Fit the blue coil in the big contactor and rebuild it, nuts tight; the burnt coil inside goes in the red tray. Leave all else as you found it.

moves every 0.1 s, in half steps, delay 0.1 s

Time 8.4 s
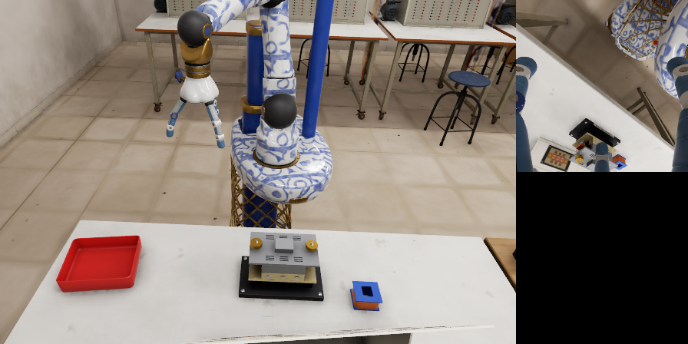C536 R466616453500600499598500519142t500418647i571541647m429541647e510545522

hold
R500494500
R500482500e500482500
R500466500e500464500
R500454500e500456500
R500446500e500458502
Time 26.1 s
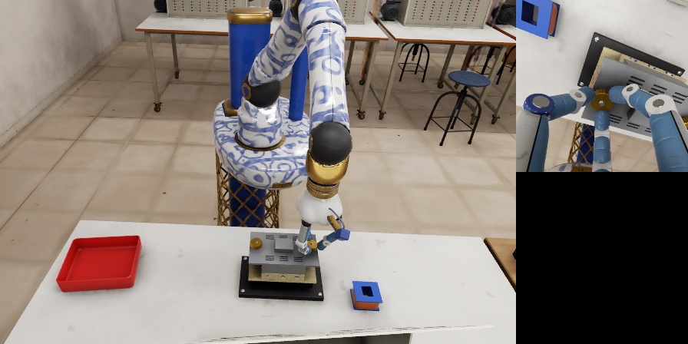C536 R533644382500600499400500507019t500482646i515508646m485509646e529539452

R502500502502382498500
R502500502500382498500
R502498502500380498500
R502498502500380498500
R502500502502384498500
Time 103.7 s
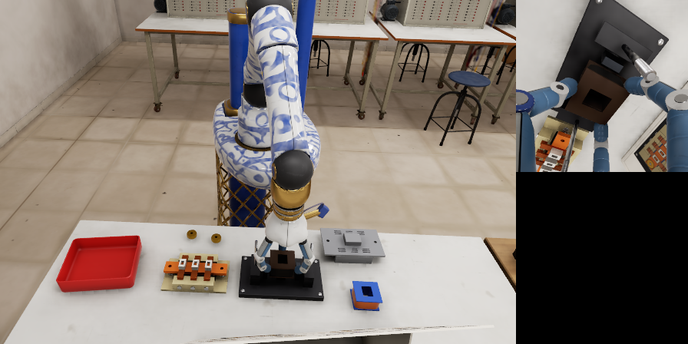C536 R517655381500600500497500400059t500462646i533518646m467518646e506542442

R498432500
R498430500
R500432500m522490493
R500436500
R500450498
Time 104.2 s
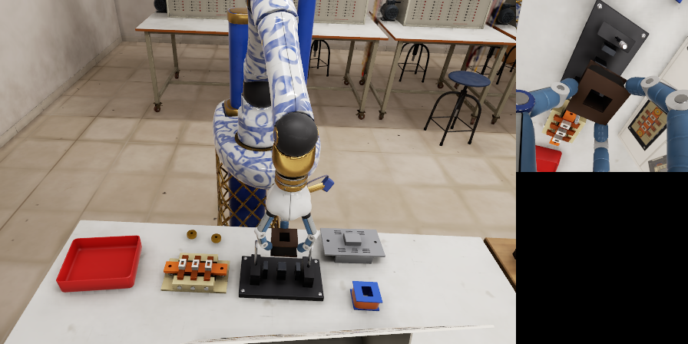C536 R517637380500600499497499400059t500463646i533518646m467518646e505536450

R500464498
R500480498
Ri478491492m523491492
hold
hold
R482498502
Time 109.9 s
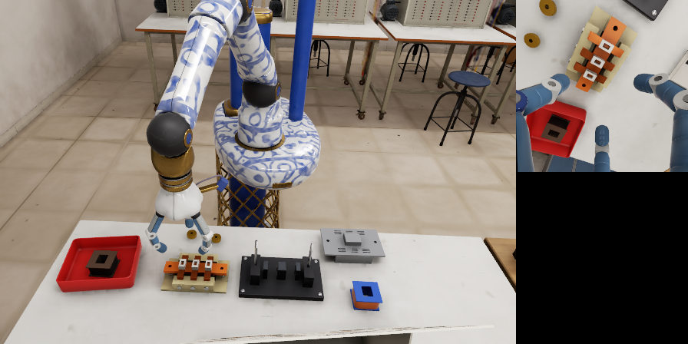C536 R468639380500600499497499400078t500453647i540523647m460523646e487539449

R628482486
R626490486
R628494486
R630498486
R628500486
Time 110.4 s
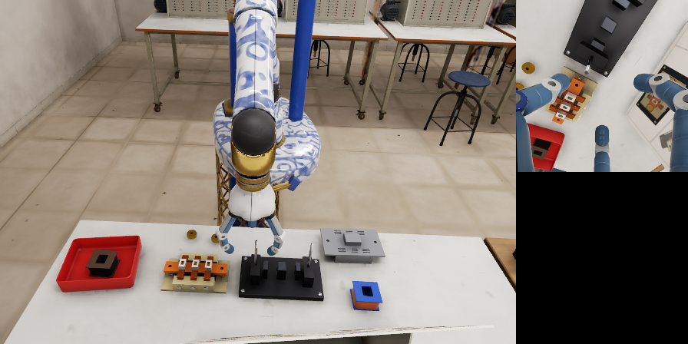C536 R503635376500600500497500400078t500453647i540523647m460523646e501537448

R626500486e540516481
R628502486
R628508486
R624526486498500500500
R614546488
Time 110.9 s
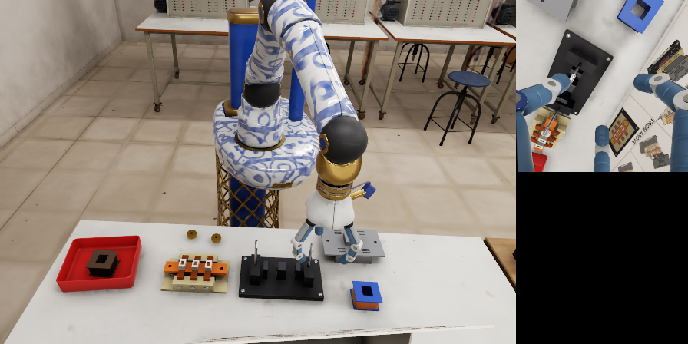C536 R539636371500600501497501400078t500453647i540523647m460523646e514543442

R596566489
R576578491
R550566495
R528542496
R510520498
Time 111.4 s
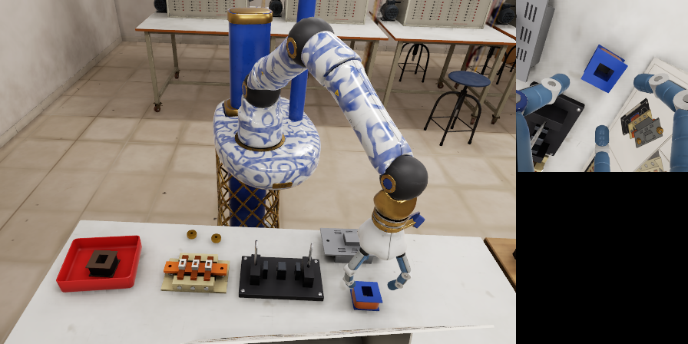C536 R563652369500600500497500400078t500453647i540523647m460523646e528556433

hold
R500500500
hold
R500502500
R498516498500502500500
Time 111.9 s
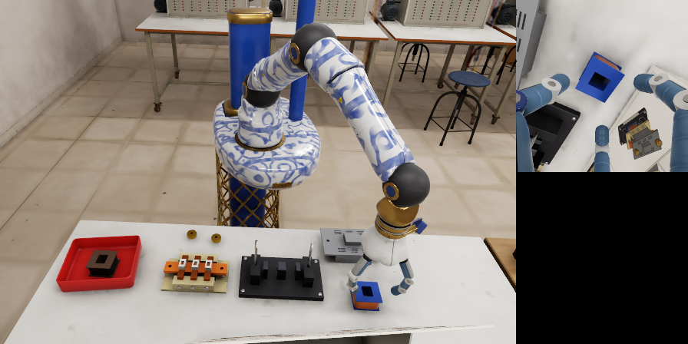C536 R564655368500600500497500400078t500453647i540523647m460523646e529557433

R498532496
R500544498500502500500
R500548500t500503500i498499500m502499500
R500538500t500505500i496498500m504497500
R500526500t500505500
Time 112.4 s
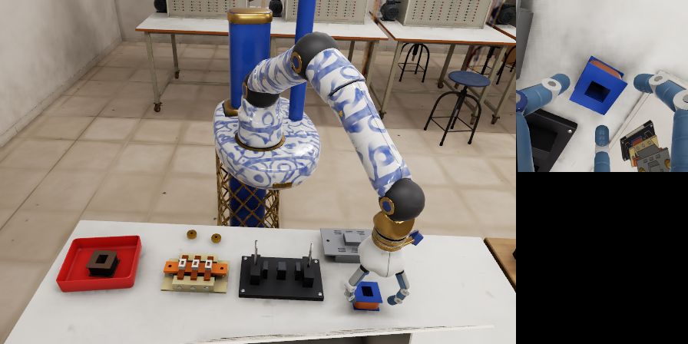C536 R564663368500600500496500400077t500453647i540523647m460523646e530561430

Rt500505500i496497500m504497500
Rt500505500i496497500m504498500
R498500500t500505500i496497500m504498500
Rt500506500i495498500m504498500
Rt500504499i496498499m504498499
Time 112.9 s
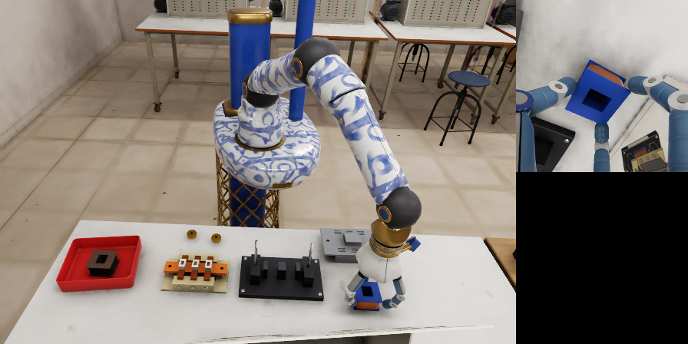C536 R564667368500600500496500400064t500461647i535520647m465520647e531563429

R500500500t500510497i488493497m512494497
Rt500515495i480489493m520489493
R500498500t500517495i478488492m522488493
R500488500m521488493
R500474500
R500454500t500513496i478490493m521490493
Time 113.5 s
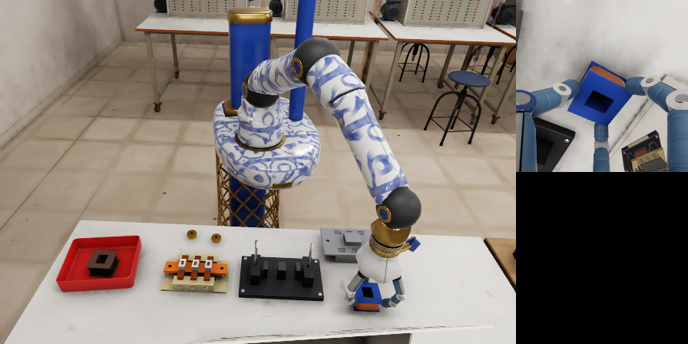C536 R564666368500600500496500400057t500465646i533518646m467518646e530563429

R500436500
R500438500
R500454500
R500474500
Ri478491493m522491493
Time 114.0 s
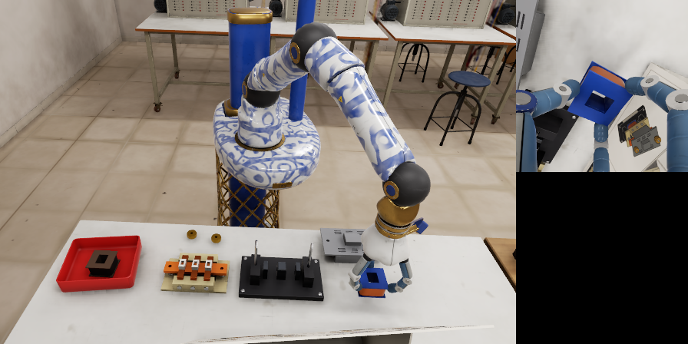C536 R564652368500600500496500400057t500466646i533517646m467518646e529556433

hold
hold
R490484502
R476466506i477492493
R458442513
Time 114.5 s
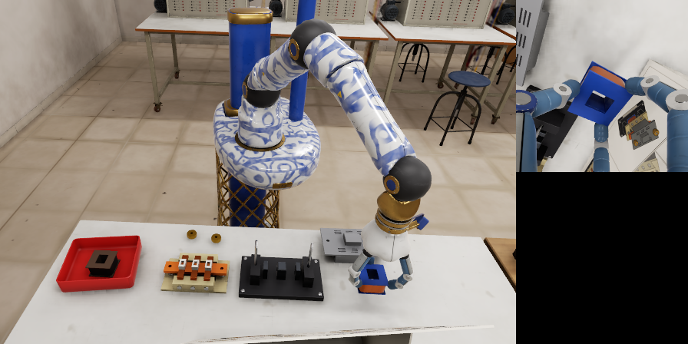C536 R563650368500600500496500400057t500466646i533518646m467518646e528555434

R440424517
R420418523
R402428527m523492492
R388448532502498500500
R381470534
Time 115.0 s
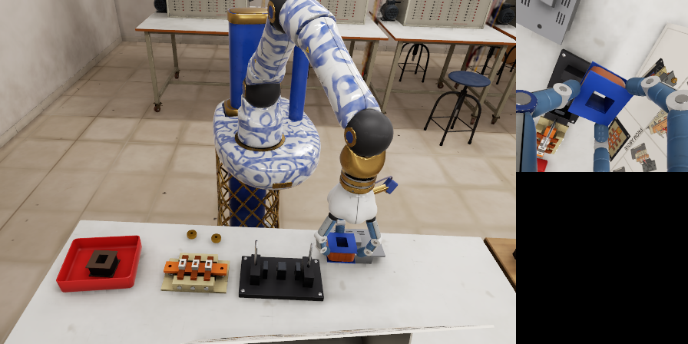C536 R542632374501600499496499400057t500466646i533518646m467518646e517541444

R388490532
R404506527
R436534519i476492492m523492492
R468560512
R488576504
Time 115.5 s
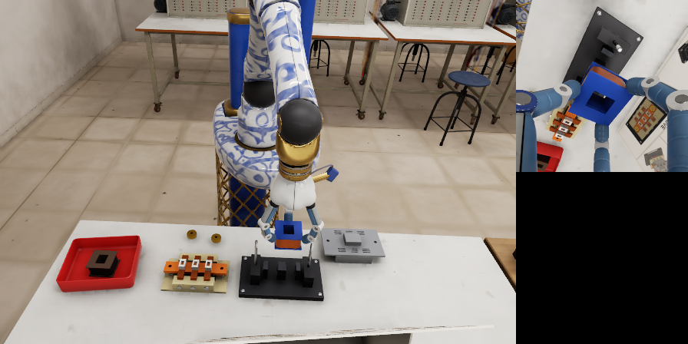C536 R518635381501600500497500400057t500466646i533519646m467519646e507534453

R496578502
R500564502
R500544502e494516478
R500520502
hold
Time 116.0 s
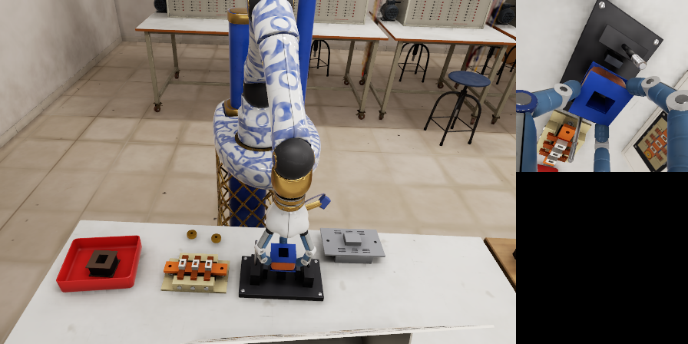C536 R517652382500600500497500400057t500467646i533519646m467519646e506540445

hold
R500498500t500511497i476492492m524493492
hold
R500506500
R500512500t500510497i476493493m523493493
R500514500
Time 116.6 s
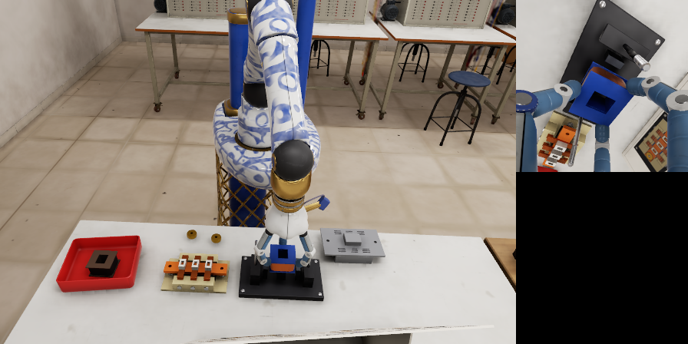C536 R517653382500600500497500400057t500467646i533519646m467519646e506540444

R500512502
Ri475492491m524492492
R500500500
hold
Ri476493492m524493492
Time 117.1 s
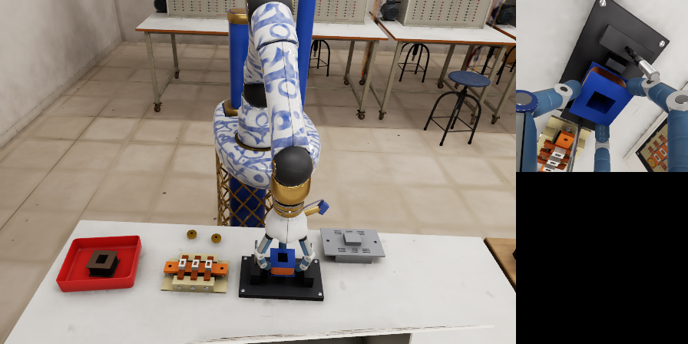C536 R518656382500600500497500400057t500467646i533519646m467520646e506541443

R500500500
R500510500
R500520502
R500526502
R500526500
R500522500
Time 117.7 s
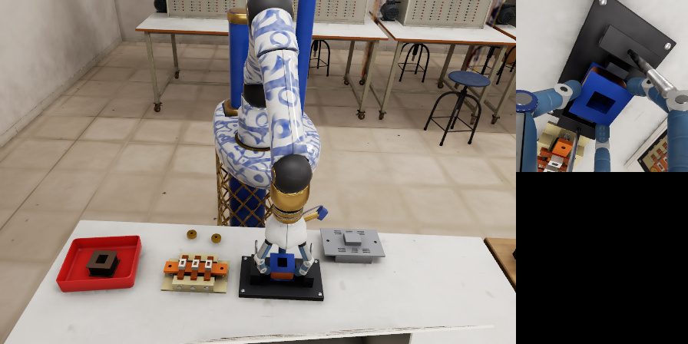C536 R518661382500600500497500400057t500467646i533519646m467520646e506543441

R500516500t500506498i482493495m517493495
R500510502t500502500i493498499m506498499
Rt500499500i501500500m500501500
Rt500499500i501501500m499501500
Rt500499500i501501500m499501500
Rt500498500i502502500m498502500
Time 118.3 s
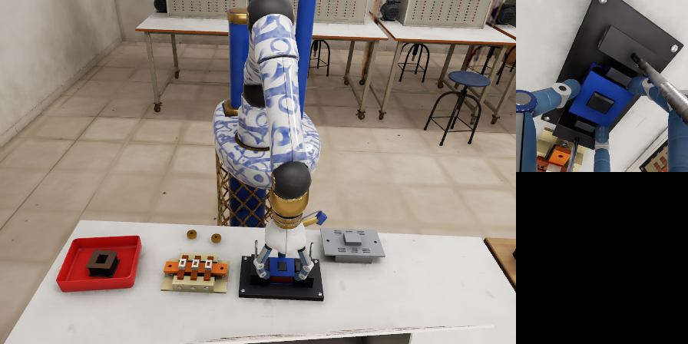C536 R518664382500600500497500400061t500465646i534520646m465520646e507545439

Rt500493500i505503500m495503500
Rt500493500i506504500m494504500
Rt500494500i507504500m493504500
R500498498i508504500m492504500
R500486498i509504501m492504501
R500468500t500498501i511505501m490504501
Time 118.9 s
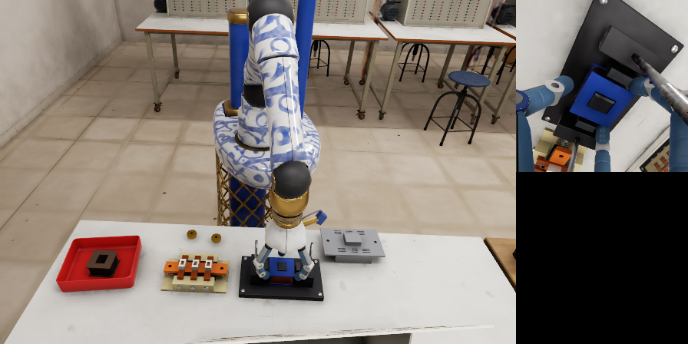C536 R518663382500600500497500400069t500457646i535522646m464522646e507545439

R500444500t500492500i514506499m487506500
R500424500t500487500i515507499m488506500
R500416500t500484500i511507500m489506500
R498416498t500483500i510507500m489507500
R486424498t500487500
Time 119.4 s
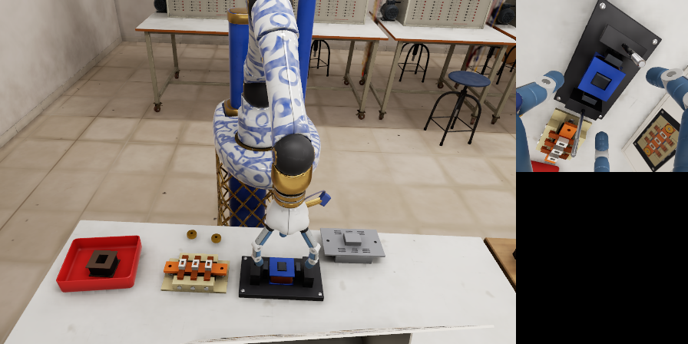C536 R518648382500600500497500400104t500444647i554531646m447530647e506538447

R468436498i504502500m496503500
R436462499
R406488499
R386502496
R380510498
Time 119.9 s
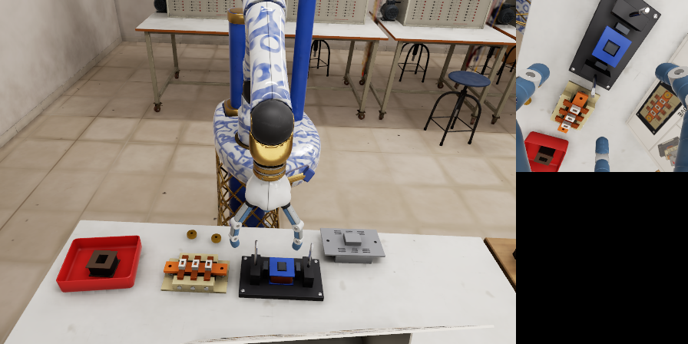C536 R504634382500600500497500400123t500431647i561535647m439535647e501534454

R380528498
R388548498
R410568499
R434576501
R458562501
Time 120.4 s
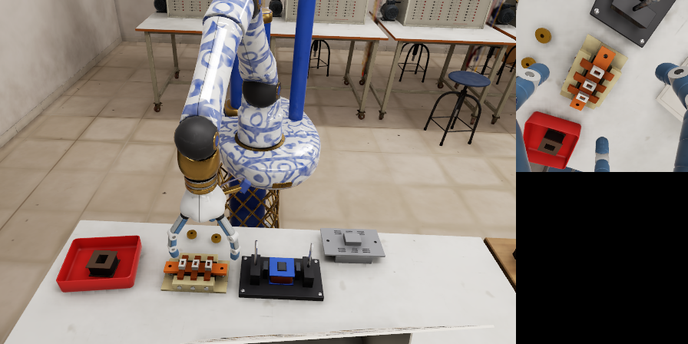C536 R472646381501600501497501400123t500431647i561535647m439535647e487541446

R476542500
R490520500
hold
hold
hold
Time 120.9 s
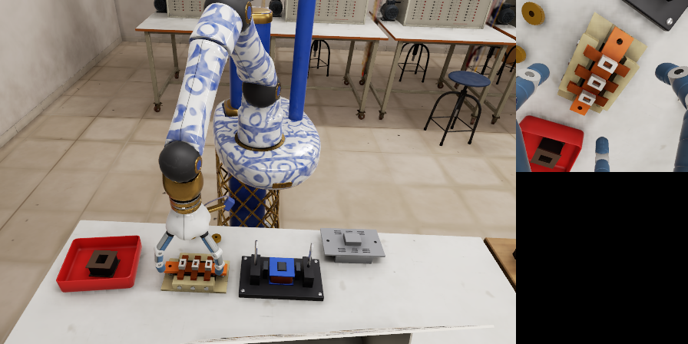C536 R467654381500600500497500400123t500431647i561535647m439535647e485543444

R500520500
R500540500
R500554500
R502558500t500504500i497499500m502499500
R502548500t500506500i495498500m504498500
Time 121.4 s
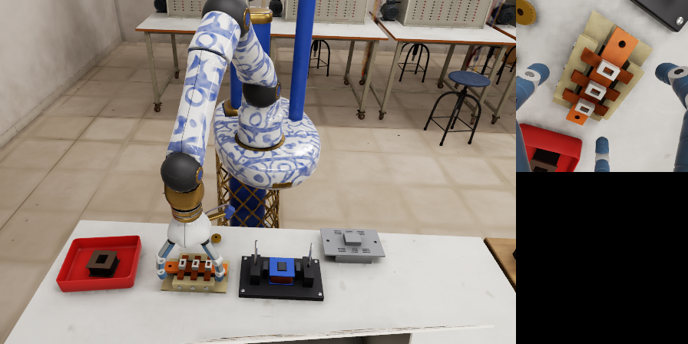C536 R467663381500600500497500400123t500431647i561535647m440535647e484548439

R500530500i495497500
R500512502i496497500m504498500
R500504502i496497500m504497500
R500500500i495497500
Rt500502500i495497500m504497500
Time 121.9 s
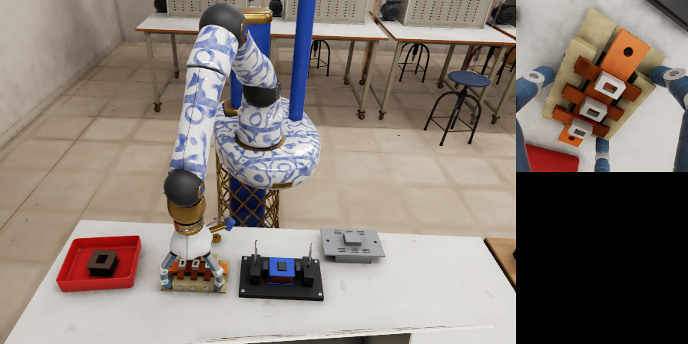C536 R468669381500600500497500400110t500437647i554531646m445532647e484550437

Rt500503500i499500500m504498500
Rt500503500m504498500
Rt500499500i499500500m501500500
Rt500510500i484491500m514492500
Rt500522499i469483496m528484497
R500498500t500531497i460477492m539478492
R500488500
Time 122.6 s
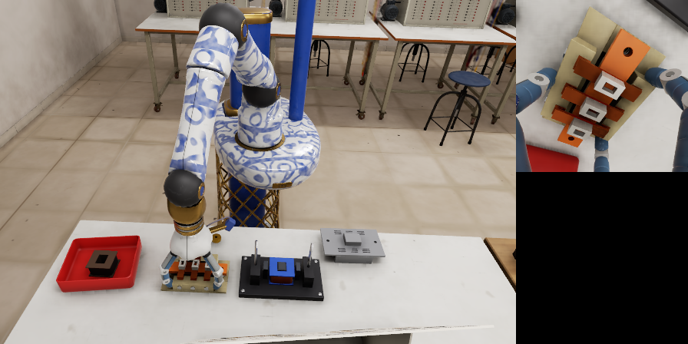C536 R468669381500600500497500400101t500441647i551528646m449528647e484550437

R500476500i461479492
R500452500
R500432500
R500434500
R500450500
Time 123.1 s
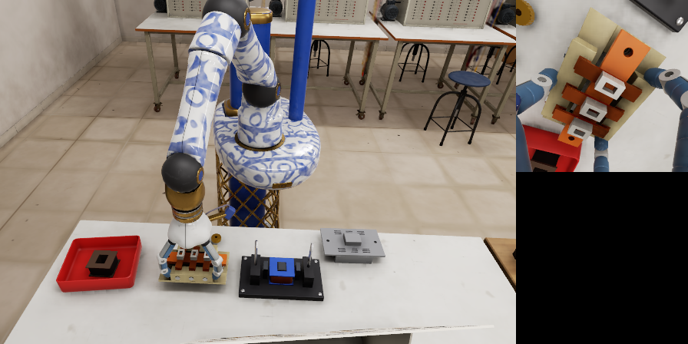C536 R468657381500600500497500400100t500441647i551528647m449528647e485544443

R500472500
hold
hold
Ri461480491m539481491
R500494500
R502484500
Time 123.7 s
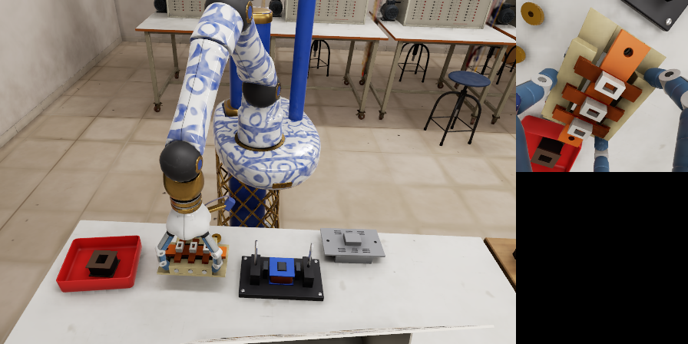C536 R468654381500600500497500400100t500442647i551528646m449528647e486543444

R506472500
R514452500
R522434500
R538422501
R558418499
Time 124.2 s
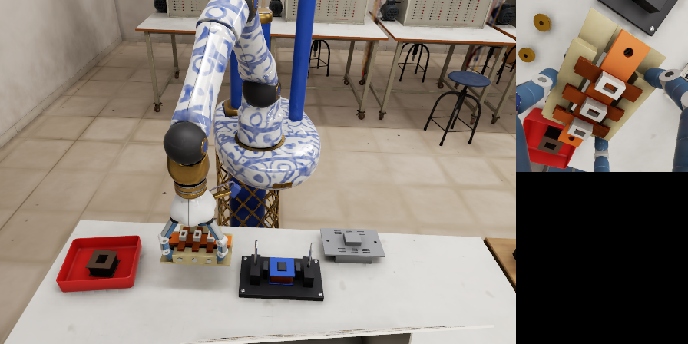C536 R471643381500600500497500400100t500442647i551528646m449528647e488539448

R584432499
R602452499
R614468500
R618478500
R608486500
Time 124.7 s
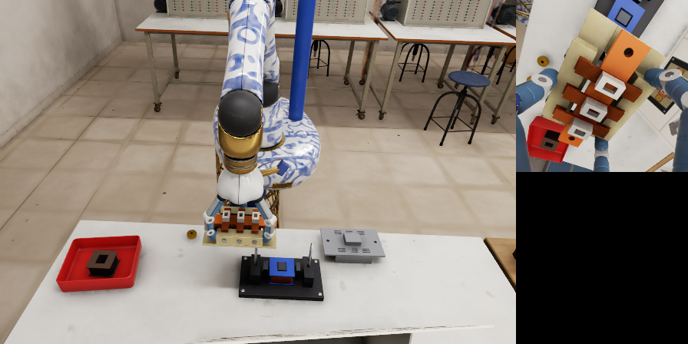C536 R497629381500600500497500400100t500442647i551529646m449528647e499533455

R592492499
R566508499
R544522501m540482491
R524526500e500508486
R510522500
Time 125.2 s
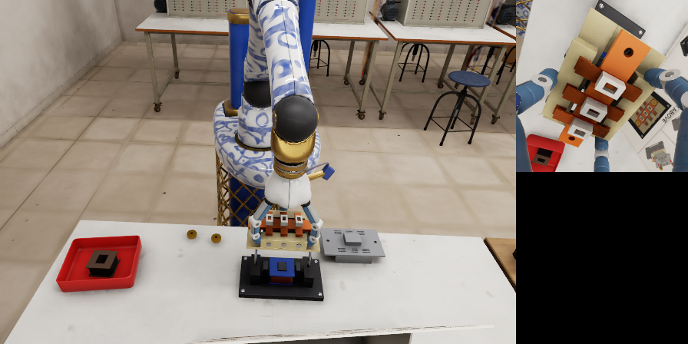C536 R517632380500600500497500400100t500442647i551528646m449529647e506534453

R500510502
hold
hold
Ri460481491
R500498500
R500504500
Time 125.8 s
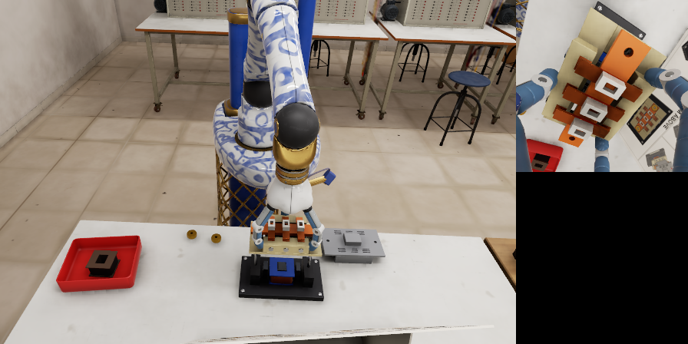C536 R517635380500600500497500400100t500442647i551529646m449529647e505535452

R500512502
R498512502
R498510502
R500504500
hold
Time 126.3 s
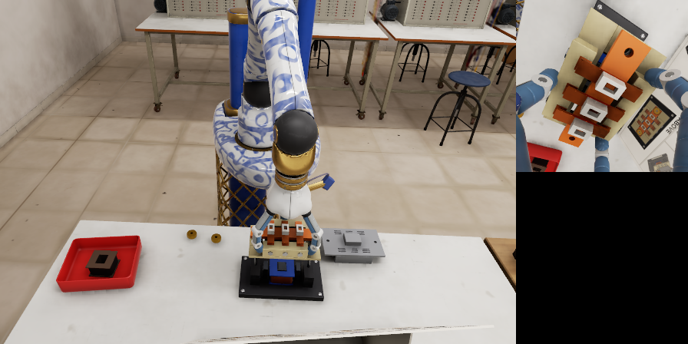C536 R517638380500600500497500400100t500442647i551529646m449529647e505536450

hold
hold
R500508502
R500522502
R500532500
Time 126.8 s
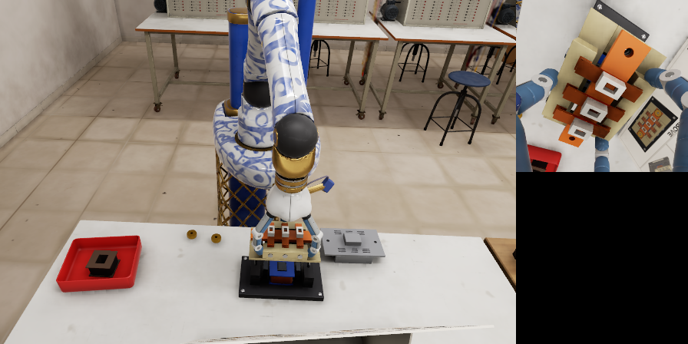C536 R517641381500600500497500400100t500442647i551529646m449529647e506537449

R500534500
R500538502
R500540502
R500536502
R500530502t500527496i459482491m541482491
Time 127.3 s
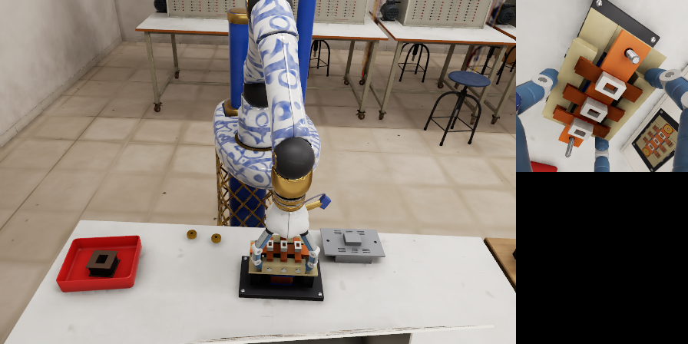C536 R517652380500600500497500400100t500442647i551529646m449529647e506540445

R500522502
R500518500t500521499i469486496m531486496
R500508500t500507500i489495500m511495500
Rt500499500i500499500m499500500
Rt500498500i501500500m499500500
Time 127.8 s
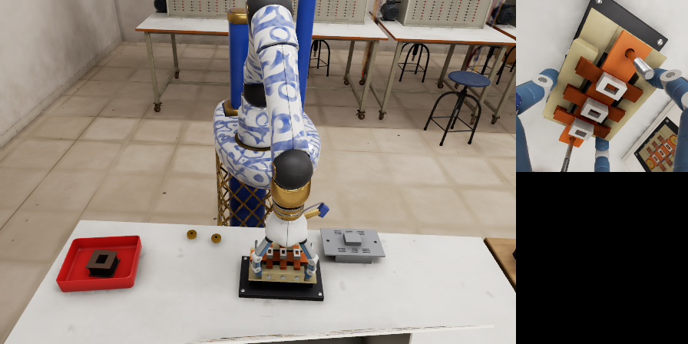C536 R518657380500600500497500400102t500442647i551530647m448530647e506542442

Rt500498500i501500500m499500500
Rt500498500i501501500m499501500
Rt500494500i504503500m496503500
Rt500491500i509506500m491506500
R500496500i507504500m493504500
R500486500i503502500m497502500
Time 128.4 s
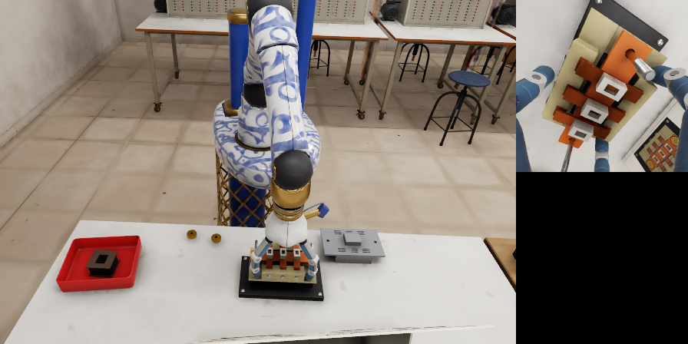C536 R518657380500600500497500400116t500434647i557533647m443533647e506542442

R500472500t500510500i495497500m504498500
R498452500t500516500i490494500m510495500
R500438500500498500500t500512500i490494500m510494500
R500430500i490494500m510494500
R504434502500496500500i489494500m510494500
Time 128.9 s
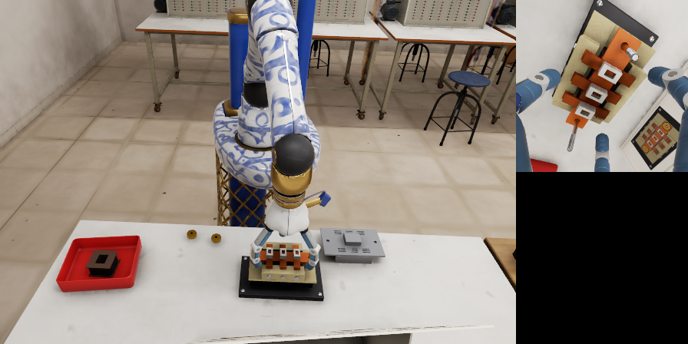C536 R517645381500600500498500400100t500445647i551529647m449530647e506537448

R518442510500486500500t500502500i489494500m510494500
R534456518502472500500t500505499i490494500m510494500
R556478531502454500500t500507500i496497500m504497500
R573494543500438500500t500508500i496498500m504497500
R585502551500428500500t500502500i498499500m502499500
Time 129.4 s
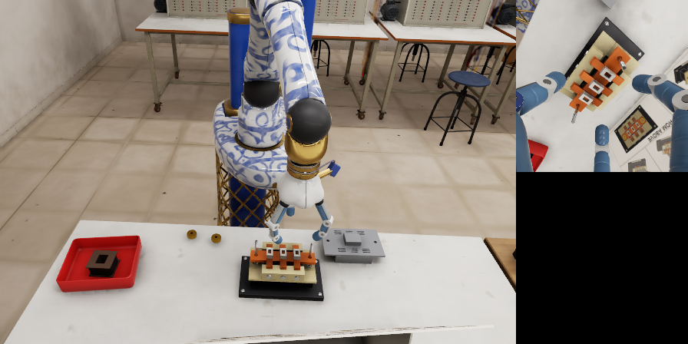C536 R525634385500600500519500402078t500450647i538522647m461523647e507533454

R589506551500424500500t500508499i487493498m513493498
R589512551502422500500t500503500i499499500m502499500
R587522551502418498500t500502500i499499500m502499500
R579540547502416498500t500501500i505503501m496502501
R569554541500420498500t500502500
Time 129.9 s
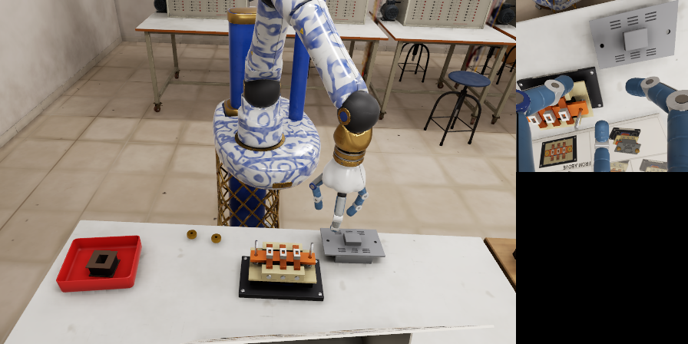C536 R551638400500600500584500446065t500457647i534519646m466519646e513533456

R554560533500430498500m498501500
R540556525500444498500
R526542514500462498500
R514526508500478498500
R504510504500490500500
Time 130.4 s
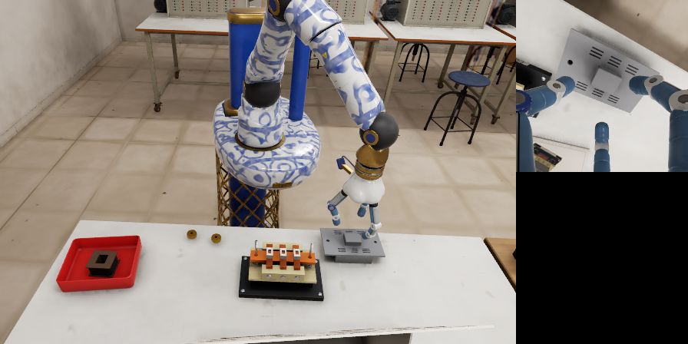C536 R563651406500600500600500495067t500459647i536521647m464521647e517537449

hold
hold
hold
R500500500
R500502500t500504500i496498500m504498500
R500506500t500505500i495497500
